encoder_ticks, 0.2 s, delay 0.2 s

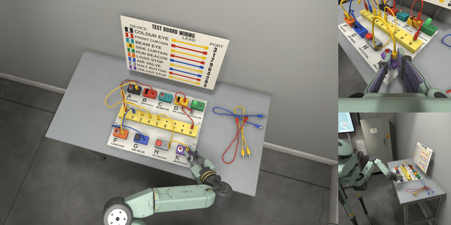R joints -77 109 86 139 124 102 -114, 660 192 936, 49 66 -57, 81 -59 0, 13. Torso joints 601. Base. Camera 437 179 2020, 31 15 -94, 42 -91 -1
1172,3293,3028,3625,3460,3210,748,13,601,0,0,2048

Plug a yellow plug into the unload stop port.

1176,3289,3040,3626,3469,3209,742,8,601,0,0,2048
